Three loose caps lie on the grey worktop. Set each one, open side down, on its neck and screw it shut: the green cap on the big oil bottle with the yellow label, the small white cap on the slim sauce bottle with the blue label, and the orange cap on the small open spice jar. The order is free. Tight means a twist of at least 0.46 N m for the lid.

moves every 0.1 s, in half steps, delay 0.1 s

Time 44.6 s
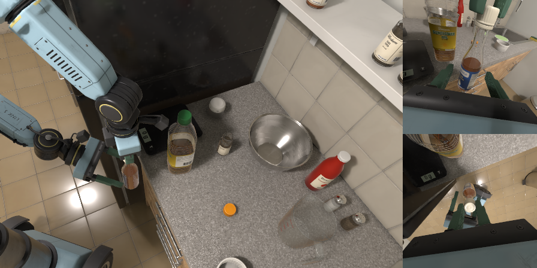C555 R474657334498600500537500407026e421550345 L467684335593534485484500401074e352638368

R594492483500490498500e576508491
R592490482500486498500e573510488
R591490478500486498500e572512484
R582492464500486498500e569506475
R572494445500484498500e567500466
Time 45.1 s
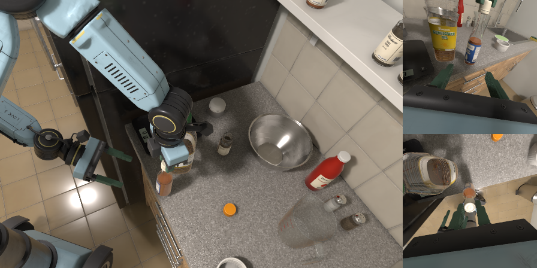C555 R497655330499600500546500411026e442553342 L467684335593534485484500401074e352638368

R556494429500484498500e563494459
R541496419500486498500e556490453
R533500419500488498500e550492452
R526504430500490500500e545496457
R518516457500492500500
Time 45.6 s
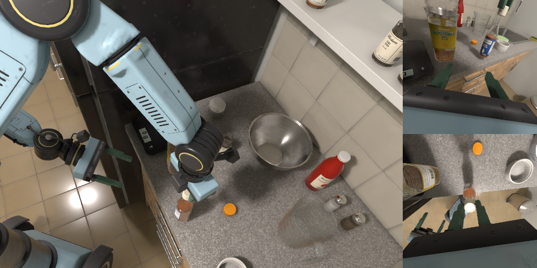C555 R512655309500600500558500419026e459551330 L467684335593534485484500401074e352638368

R508528483
R500526498
R500514500
hold
hold
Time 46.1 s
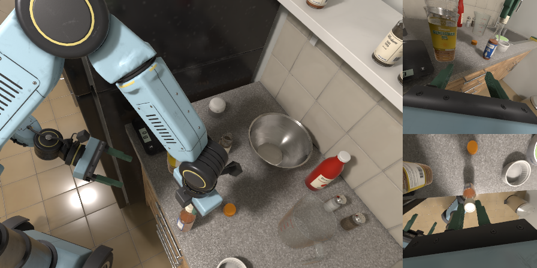C555 R514660305500600500561500420026e465553326 L467684335593534485484500401074e352638368

hold
R500500500
hold
hold
hold
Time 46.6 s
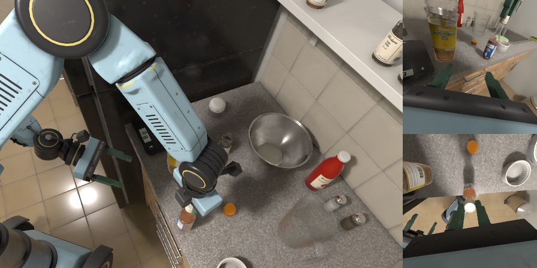C555 R514660305500600500560500420026e465553326 L467684335593534485484500401074e352638368

R500498500
hold
hold
hold
R500498500500500500530 L500500500500500500506
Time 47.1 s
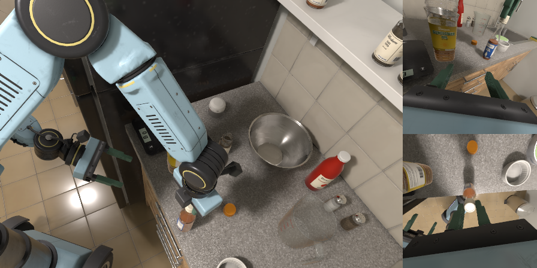C555 R514660305500600500560500420026e465553326 L467684335593534485484500401074e352638368

R500500500
L500500500
hold
hold
R501488504500494500500 L502496500498500489500
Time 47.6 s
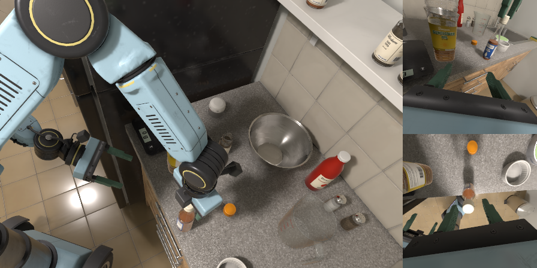C555 R514660305500600500560500420056e465553326 L467684335593534485484500401080e352638368

R504466511498484500500 L504490501496500474500
R510458527495456503500 L499496506495500476500
R519468543492420506500
R527484553490398508500e497502505
R530496556488392506500e501504504
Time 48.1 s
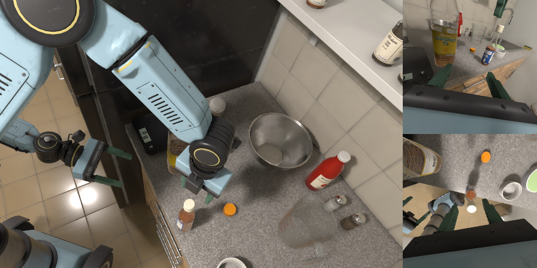C555 R517652312498600495589500454056e461552328 L467683336596521484483500401080e345652362

R530502556487392501500e500508508
R528506558488392499500e500510508
R532508559488392497500e501508504
R534508559491394496500e504504501
R533506561492394492500e505500495
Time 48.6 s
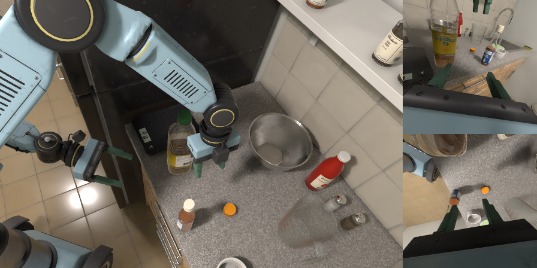C555 R526653328509599485585500552056e462554330 L467683336596521484483500401080e345652362

R533506563494392490500
R532506565496392491500
R534506565498392489500
R531506563501400488500
R524504555502414490500
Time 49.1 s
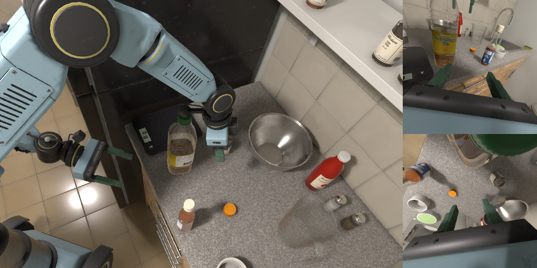C555 R535655345527596499501500600056e466554325 L467683336596521484483500401080e345652362

R519504550504422491500e525510479
R517506549504424493500e517516498
R518508547504426493500e518522504
R516508547506428493500e519528505
R516514545507426496500e521538507
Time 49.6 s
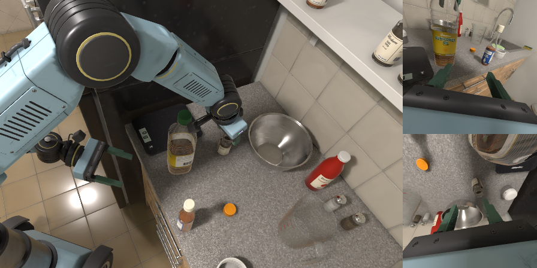C555 R540657359527594523434501575056e473557321 L467683336596521484483500401080e345652362

R514522546509422496500e528554513 L500500500
R513530548509424496500e528568519
R511548542509432498500e527586525
R509566533509442498500e522602528
R504566517504466499500e515586522
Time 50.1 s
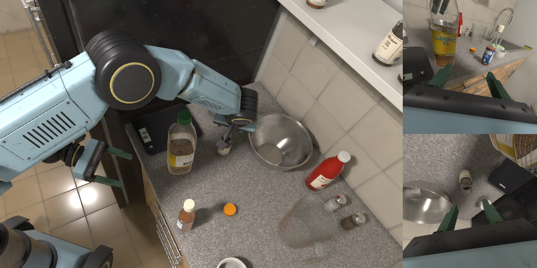C555 R543666371508591541402500518056e479574326 L467683336596521484483500401080e345652362

R501554506502488500500e507556512
R498528501
R499510498
hold
hold
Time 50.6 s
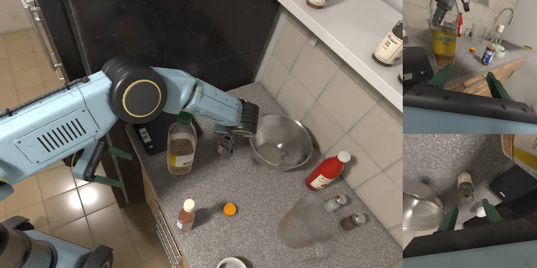C555 R544675372503590544400500508056e481587329 L467683336596521484483500401080e345652362

R500500500
hold
hold
R505510503500498500500e499520506
R509524506e500540510
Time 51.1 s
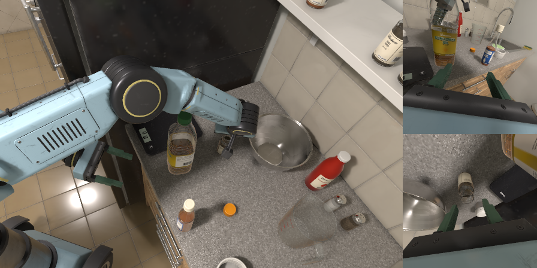C555 R544675373503590544400500508056e481587329 L467683336596521484483500401080e345652362

R507540506e497550512
R504548501e496550509
R500552498500500498500e498548508
R500548498e499546504
R500538500e497540503
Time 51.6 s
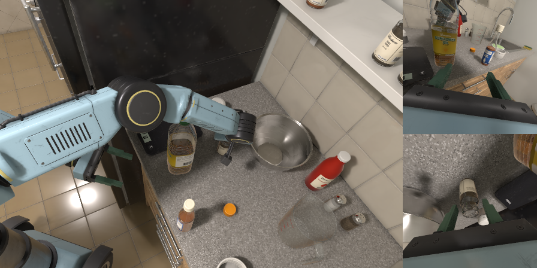C555 R545687373503590543400500507056e481600332 L467683336596521484483500401080e345652362

R500526500e497530503
R500514502
R500508500
R500504500
hold
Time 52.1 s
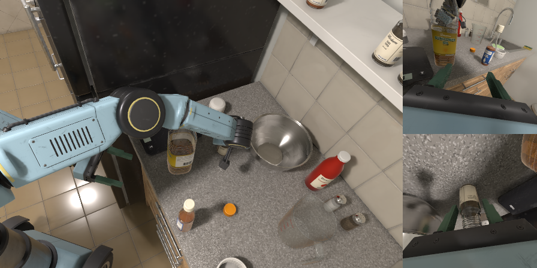C555 R545692373504590544400500507056e480606332 L467683336596521484483500401080e345652362

hold
hold
R500500500500500500460
R500500500500500500460
R500500500500500500460
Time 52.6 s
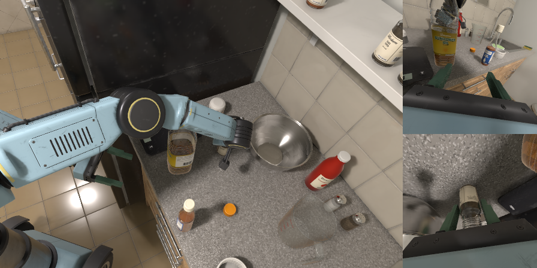C555 R545692373504590544400501507043e480607332 L467683336596521484483500401080e345652362

R500500500500500500490
R500496500500500502490
R499488498500500502490e494496507
R496484489e491488514
R490484481e488478518
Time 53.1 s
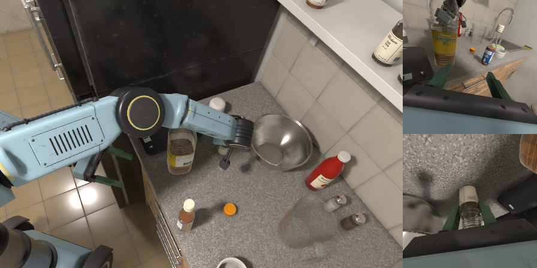C555 R545691373503590543400500507042e480606332 L468683336596521484483500401080e345652362

R486490470e485478519
R485498466e486486517
R488508471e489496510
R494512482e497510505
R498512491e495516505
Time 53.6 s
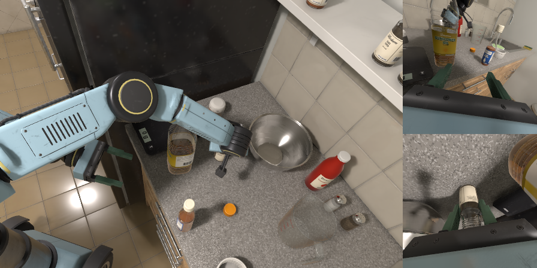C555 R542690365503590543400500507042e477602337 L467683336596521484483500401080e345652362

R499510498e497516503
R498506500e497510503
hold
hold
hold
